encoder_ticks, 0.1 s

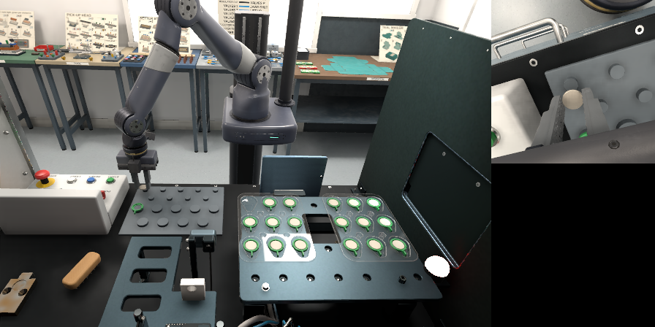R joints 48 57 84 1 38 -50, 377 -355 42, 1 0 -100, -1 100 0, 24. Torso joints 573. Base. Camera 1140 -66 646, -83 4 -56, 3 100 4
2600,2702,3009,2056,2477,1485,24,573,0,0,2048

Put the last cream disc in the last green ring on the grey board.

2562,2718,2945,2055,2526,1523,22,572,0,0,2048
